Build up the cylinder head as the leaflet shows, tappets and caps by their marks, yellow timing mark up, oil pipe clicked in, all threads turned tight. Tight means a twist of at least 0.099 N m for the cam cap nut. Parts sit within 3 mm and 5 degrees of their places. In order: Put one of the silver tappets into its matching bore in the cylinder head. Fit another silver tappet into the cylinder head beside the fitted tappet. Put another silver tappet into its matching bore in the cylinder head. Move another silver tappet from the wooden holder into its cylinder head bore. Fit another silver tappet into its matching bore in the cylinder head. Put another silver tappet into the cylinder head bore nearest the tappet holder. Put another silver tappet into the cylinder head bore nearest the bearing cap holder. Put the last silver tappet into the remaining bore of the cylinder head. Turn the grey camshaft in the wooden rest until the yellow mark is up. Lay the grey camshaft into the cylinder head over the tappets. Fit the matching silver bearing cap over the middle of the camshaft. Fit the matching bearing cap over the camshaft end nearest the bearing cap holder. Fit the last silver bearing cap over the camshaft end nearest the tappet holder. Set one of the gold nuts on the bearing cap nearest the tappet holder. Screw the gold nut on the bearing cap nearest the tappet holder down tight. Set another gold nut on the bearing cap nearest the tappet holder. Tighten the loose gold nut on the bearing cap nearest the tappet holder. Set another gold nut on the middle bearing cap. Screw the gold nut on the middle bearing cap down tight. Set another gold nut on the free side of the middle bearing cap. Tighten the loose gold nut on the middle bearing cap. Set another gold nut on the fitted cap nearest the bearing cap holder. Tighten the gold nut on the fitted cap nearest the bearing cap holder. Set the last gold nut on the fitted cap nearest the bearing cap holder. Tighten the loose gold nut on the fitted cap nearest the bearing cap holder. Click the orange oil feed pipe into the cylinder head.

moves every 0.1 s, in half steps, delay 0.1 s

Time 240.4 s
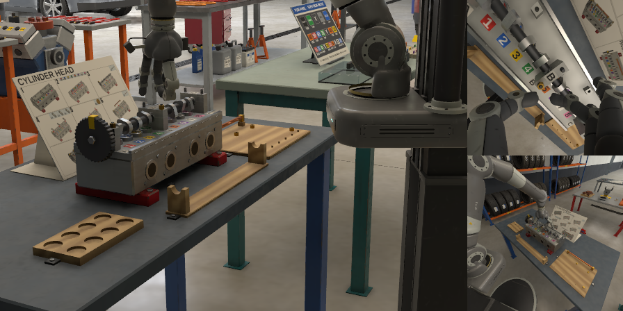C517 R454601715498600505465494593021t500475658i530601673m500520660r470600674e530480671

R579488589500536498500i500513490r500514490
R579500589498536498500i500510492r500513490
R577514589500536500500i500508494
R575530589500536500500
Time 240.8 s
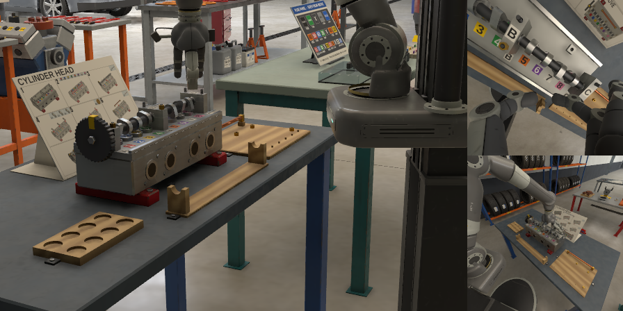C517 R472599735499600505492495600023t500475658i530620661m500522660r470619661e535478676

R573542585500534500500
R573548583500534498500r500501499
R573546585502534498500i500501499
R573546585502534500500
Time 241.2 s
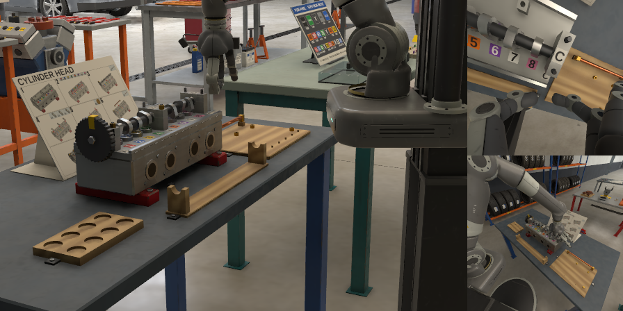C517 R488608754501600504519496598023t500475658i530623658m500522660r470624657e533482684

R573546585502534500500i500502498
R571546584502534500500
R571546582502534500500
R573546583502534500500
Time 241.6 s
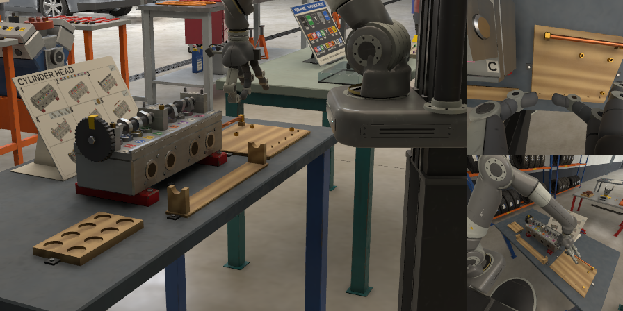C517 R505618773503600504544495589023t500475658i530623659m500522660r470625657e530489697

R573548583502534500500
R573548585502534500500
R573546585502534500500
R573546585502532500500
